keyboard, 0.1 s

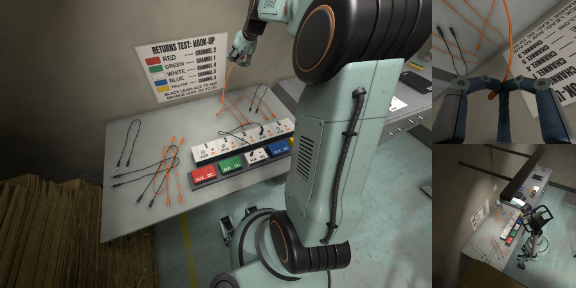R 94 352 673, -17 86 47, -65 -46 61, 2, tips 0 -14 132, 8 3 132, -4 2 133. Base. Camera 1503, 0 85 53, 100 0 0

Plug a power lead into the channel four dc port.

> a4 r22 s1 i3 j1 x1
